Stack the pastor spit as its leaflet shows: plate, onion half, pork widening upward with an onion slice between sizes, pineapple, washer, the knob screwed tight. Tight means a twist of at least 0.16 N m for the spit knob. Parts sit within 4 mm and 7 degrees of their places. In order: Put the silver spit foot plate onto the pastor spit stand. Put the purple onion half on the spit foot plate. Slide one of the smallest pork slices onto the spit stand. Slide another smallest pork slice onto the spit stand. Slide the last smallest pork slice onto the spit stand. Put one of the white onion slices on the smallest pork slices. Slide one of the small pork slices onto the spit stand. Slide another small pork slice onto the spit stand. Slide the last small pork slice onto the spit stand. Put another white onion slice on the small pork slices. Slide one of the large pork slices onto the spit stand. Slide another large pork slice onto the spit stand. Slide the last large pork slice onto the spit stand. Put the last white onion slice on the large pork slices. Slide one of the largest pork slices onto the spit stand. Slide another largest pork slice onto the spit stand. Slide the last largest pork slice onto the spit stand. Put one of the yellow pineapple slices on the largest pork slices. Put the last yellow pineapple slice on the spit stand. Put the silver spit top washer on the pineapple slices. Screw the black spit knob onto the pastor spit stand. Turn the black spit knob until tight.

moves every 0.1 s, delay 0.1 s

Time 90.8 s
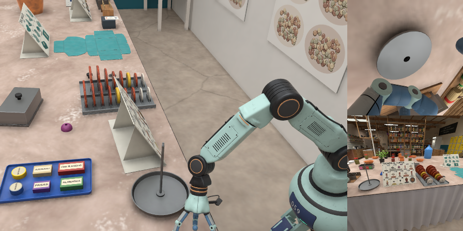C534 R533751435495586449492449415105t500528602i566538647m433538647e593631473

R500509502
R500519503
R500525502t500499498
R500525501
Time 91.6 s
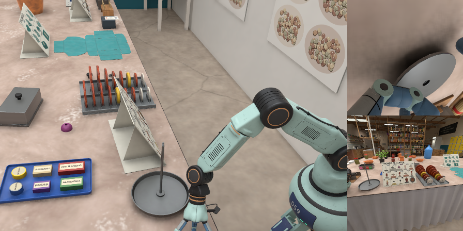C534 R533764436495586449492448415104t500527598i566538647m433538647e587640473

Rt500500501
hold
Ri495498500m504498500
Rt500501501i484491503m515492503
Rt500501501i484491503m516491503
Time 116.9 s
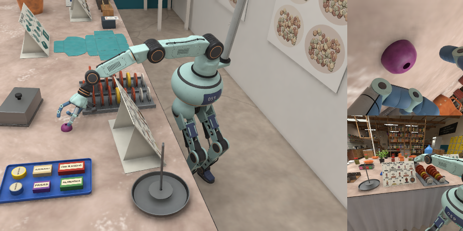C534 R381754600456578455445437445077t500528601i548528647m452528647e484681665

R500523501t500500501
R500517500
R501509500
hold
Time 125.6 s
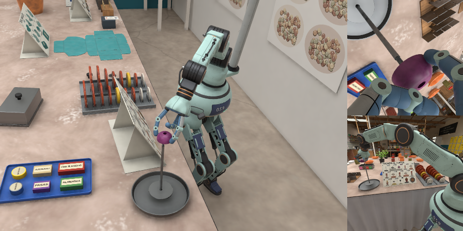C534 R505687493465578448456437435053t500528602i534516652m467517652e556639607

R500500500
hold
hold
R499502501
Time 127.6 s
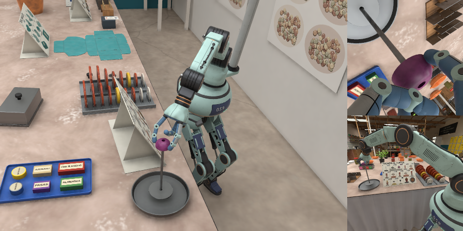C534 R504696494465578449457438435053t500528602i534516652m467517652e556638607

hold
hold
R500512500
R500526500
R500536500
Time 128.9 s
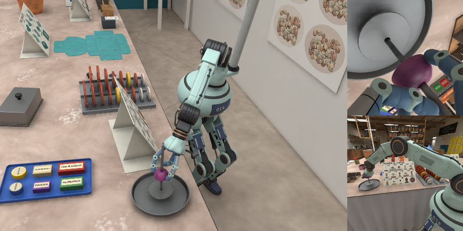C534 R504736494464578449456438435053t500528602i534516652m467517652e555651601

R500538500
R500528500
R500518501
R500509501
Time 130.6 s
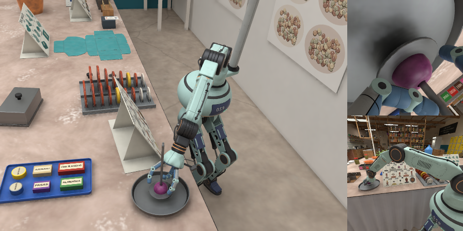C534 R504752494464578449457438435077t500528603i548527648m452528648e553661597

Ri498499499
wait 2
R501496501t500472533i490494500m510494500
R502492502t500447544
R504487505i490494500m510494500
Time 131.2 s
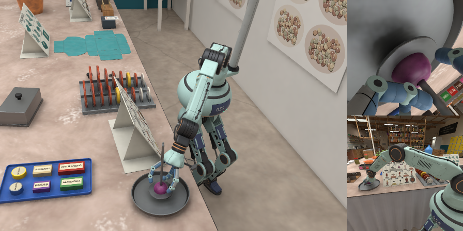C534 R504751494464578449457438435057t500515623i541523647m459523647e554660597

R506485509i489494500m511494500
R508486514i489494500m511494500
R511481520501499501500i489494500m511494500
R512480529505497502500t500501500i498499499m502499499
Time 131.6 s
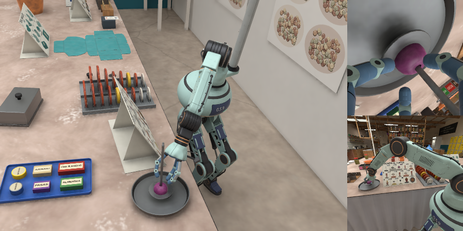C534 R508743501464578449457437435041t500476646i527515647m473515647e557648602

R510482537509495504500t500507498i494496497m506496497
R505483546511494505500t500502499i497498499m503498499
R501482553512494504500t500505498i490494497m510494497
R496483557512495503500t500509496i484491494m515491494
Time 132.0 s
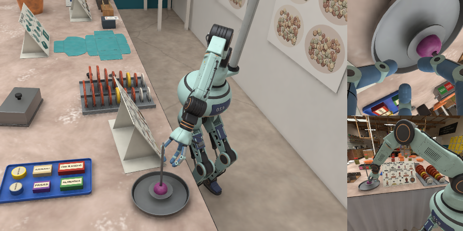C534 R511735520463582457467445423030t500480645i521512645m479512645e561631612

R492485557511498502500t500511495i484491493m516491493
R488488557510500501500t500492503i505503504m495503504
R485490558510502500500
R483493557510504499500
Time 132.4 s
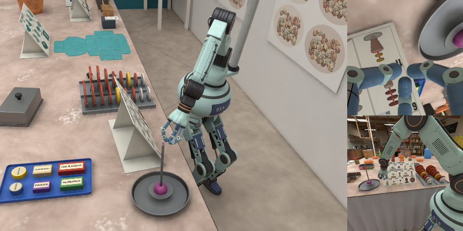C534 R507730546462587468469456416023t500479646i516509645m483509645e562619624

R481495557509505498500i505503501
R480497557508506497500
R479498557508507497500m499501500
R479499557508508497500
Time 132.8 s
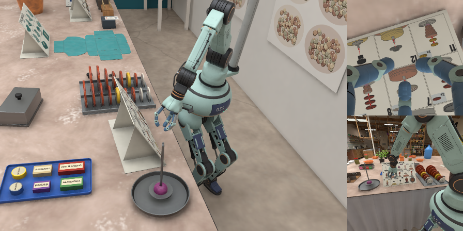C534 R500728568464591480462466414032t500476647i521512646m479512647e561613631

R480500555508509496500
R480502556508510495500
R479502556507510495500
R479502557507511495500
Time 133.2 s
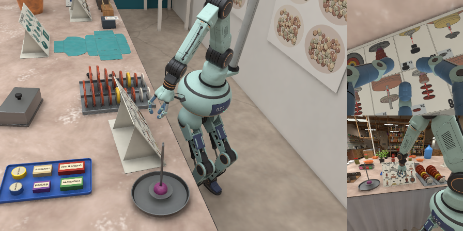C534 R492729593468595494449478417033t500475647i521512646m479512647e558609639

R480502557507511495500
R480502555506511494500
R479502556505512493500
R479502556504512493500
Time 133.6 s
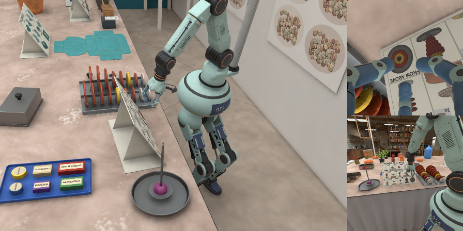C534 R484730618477597506435489425033t500475647i521512646m479512647e552608645

R479501556504512493500
R479500557503512493500
R478499557502512494500
R478499557501512494500
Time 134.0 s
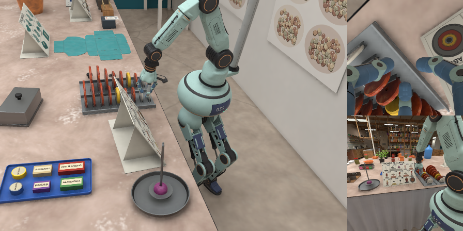C534 R475730647491599513421500439033t500475647i521512646m479512647e541608654

R478498557500511495500
R479498557499511495500
R480497556498510496500
R481497558498510497500
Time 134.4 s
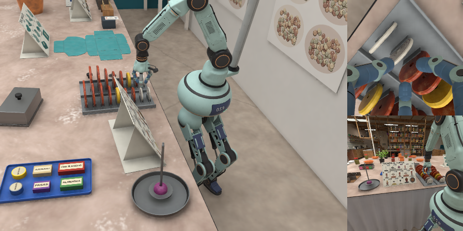C534 R466729672501599510412506453033t500475647i521512646m479512647e531609665

R481497558497509499500
R480497556497508500500
R481497556497508500500
R482498551497507502500
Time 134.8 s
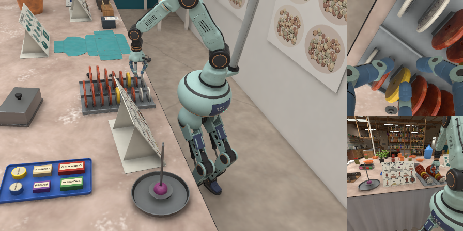C534 R459728694503600505407505463033t500475647i521512646m479512647e525611676

R484499543497506503500
R487500532498505502500
R490501522499503502500
R495500511
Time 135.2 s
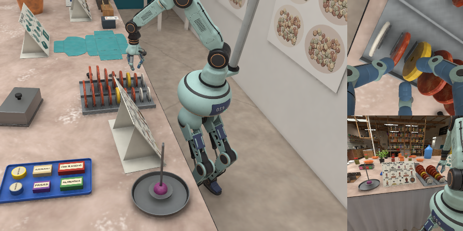C534 R453727712500600500404500471033t500475647i521512646m479512647e520614689

R499500503
hold
R500500499500500500500
R500502500
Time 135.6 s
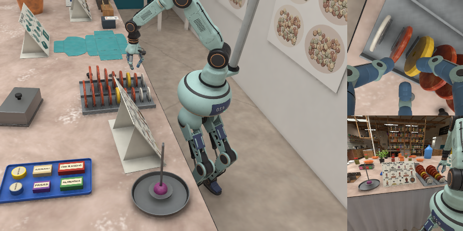C534 R453727713500600500404500471033t500475647i521512646m479512647e520614690

R502511501500501500500
R503522502
R503530502500501500500
R502533502500501500500
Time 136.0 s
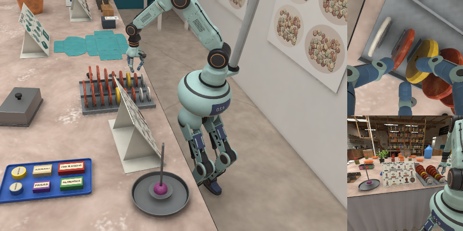C534 R453734714500600500404500472033t500475647i521512646m479512647e518616690

R501527501
R501520500
R501510500
hold
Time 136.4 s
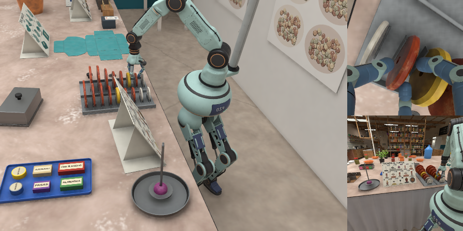C534 R454745714500600500404500473033t500475647i521512646m479512647e512621692

R500500500
hold
Rt500505500i496498500m505497500
hold
Rt500505500m505497500
Rt500505500i496498500m505497500
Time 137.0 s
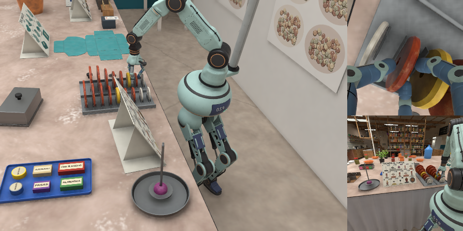C534 R454745714500600500404500473025t500480647i518511646m483510647e512621692

Rt500505500i496498500m505497500
Rt500505500m505497500
Rt500500499i496498500m501499499
Rt500500499i496497500
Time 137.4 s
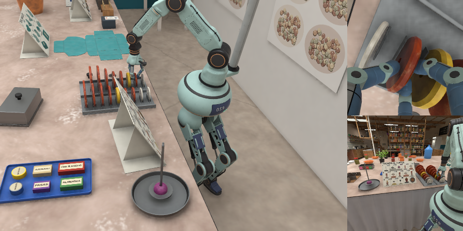C534 R454745714500600500404500473017t500484647i515509647m487508648e512621692

Ri496497500
Ri495497500
Ri495497500
Ri497498499
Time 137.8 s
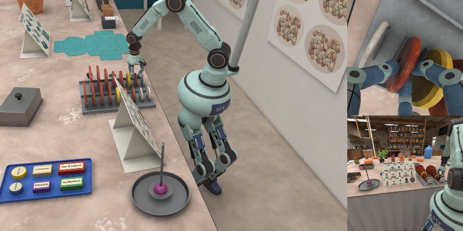C534 R454745714500600500404500473015t500483647i511507647m487508646e512621692

Rt500504498i496497497m504498498
Rt500508497i493495495m508495496
R500498500t500510496i491493494m510494495
R500488500m507495496
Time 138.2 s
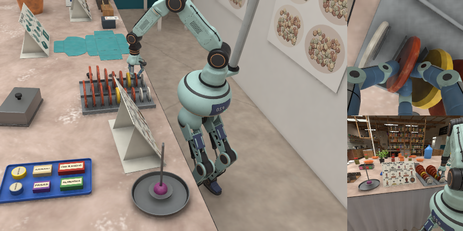C534 R454745714500600500404500473010t500484646i508506646m489507645e512621692

R501476499t500509496i494493495
R504464492501499501500i494492496m503495498
R507458482502498503500i495492496
R513462466503496506500
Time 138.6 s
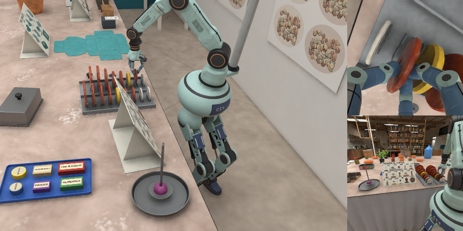C534 R455735713499600501404499472006t500485646i506506645m492506644e517616690

R518471452503493508500
R520477444503491510500
R520480443503490511500
R519482444502490511500i496492496m502495498
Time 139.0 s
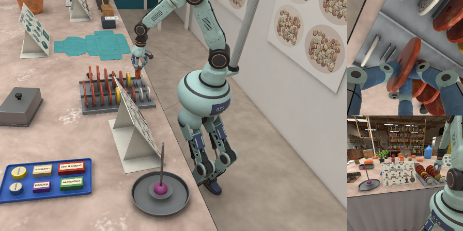C534 R461722693486599505408489463006t500485646i506505645m492505644e536605677

R519483444500489511500
R519484443499488511500
R519486443498488511500
R519487444496487511500
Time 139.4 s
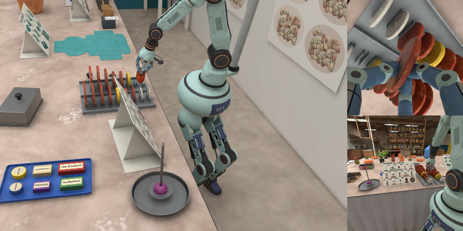C534 R469713665466594503420473446006t500485646i507505645m492505644e560599666

R519486442495486512500i497492496
R518486442495487511500
R518486443494487510500
R518486441492487510500t500508496i492495495m506496496
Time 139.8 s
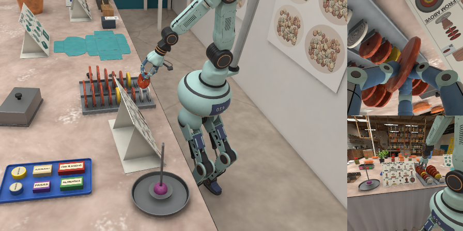C534 R476708643453588492435459435006t500484646i507505645m492505644e571598665

R518486442491487509500
R518486441491487508500
R519486440491488508500
R519486440490489508500
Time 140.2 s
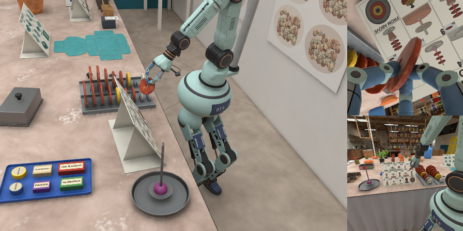C534 R483701617444578473456444430006t500485646i506506645m492506644e578598666

R520485439489489507500
R520486440489490506500
R519486441489491505500
R518487440488491505500
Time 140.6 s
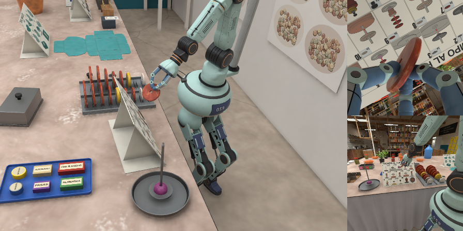C534 R490695592442566453473430434006t500485646i506506645m492506644e578598664

R517488442488491504500
R515488442488492503500i494493496
R514488442488493503500
R513489442487493503500
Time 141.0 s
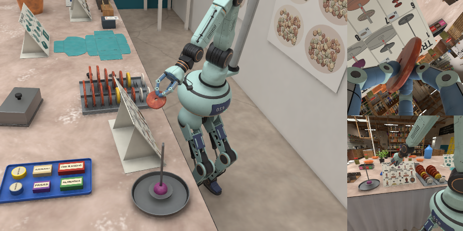C534 R498688562445552435487417446006t500485646i506505645m493505644e574601654

R511491442487493503500
R510492441486494502500
R509492440485495502500
R508492440485495502500
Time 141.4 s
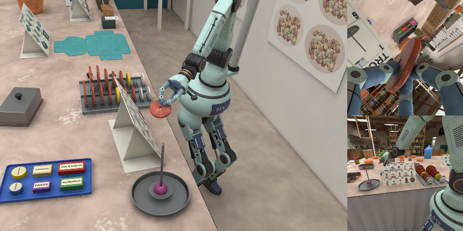C534 R502684540449538423493409459006t500484646i506505645m493505644e570605645

R507493440485495502500
R506494441484495502500
R505495443484495502500
R505496447485496501500
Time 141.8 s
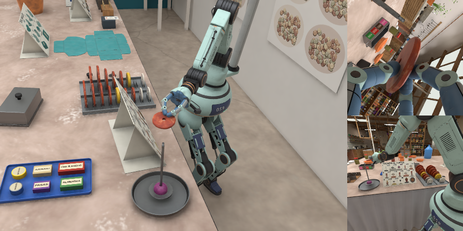C534 R506679511454516412499401483006t500484646i506505645m493505644e564618625

R504498454487496501500
R503499465489497501500
R501500476492498501500
R500500488495499501500
